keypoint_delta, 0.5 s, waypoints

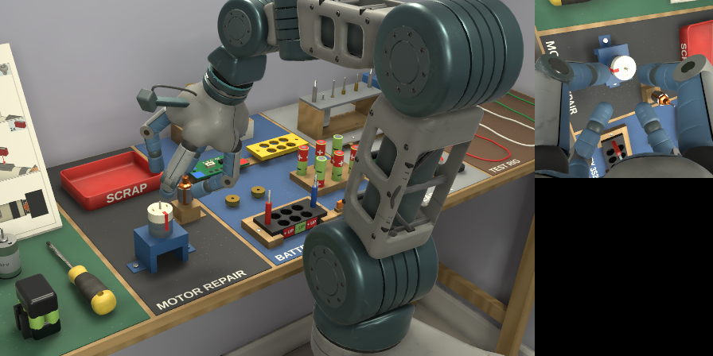R -100 482 843, -39 90 19, 30 -7 95, 46, tips 0 -33 157, 32 0 157, 0 32 157, -32 0 157. Base. Camera 639, 2 49 87, 100 -5 0

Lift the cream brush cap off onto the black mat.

R426529538588519450588528460t500499500i501500500m500501500r499500500
